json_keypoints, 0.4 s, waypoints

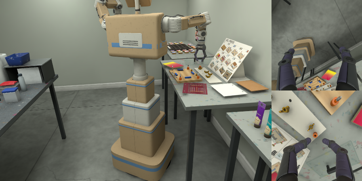R 474 -377 912, 0 2 -100, 28 96 1, 32, tips 0 -24 146, 0 24 147. L 393 428 1130, 0 0 -100, 99 -12 0, 126, tips 0 75 146, 0 -74 147. Base. Camera -1356 -729 1412, 80 46 -40, 47 -88 -6
{"right": {"points": [473.8, -378.9, 1031.8, 466.4, -401.8, 911.5, 480.8, -352.4, 912.2], "thumb": [0.0, -24.4, 145.8], "index": [0.0, 23.7, 146.5]}, "left": {"points": [392.7, 427.6, 1250.3, 465.1, 419.2, 1130.2, 320.0, 436.3, 1130.4], "thumb": [0.0, 74.6, 146.0], "index": [0.0, -74.0, 146.6]}, "base": [0.0, 0.0, 0.000]}

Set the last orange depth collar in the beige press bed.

{"right": {"points": [481.6, -383.9, 1003.3, 474.0, -408.0, 883.2, 489.5, -358.8, 883.5], "thumb": [0.0, -24.3, 145.8], "index": [0.0, 24.4, 145.9]}, "left": {"points": [392.5, 427.8, 1250.3, 464.7, 419.4, 1130.2, 319.6, 436.5, 1130.5]}, "base": [0.2, 0.0, 0.000]}
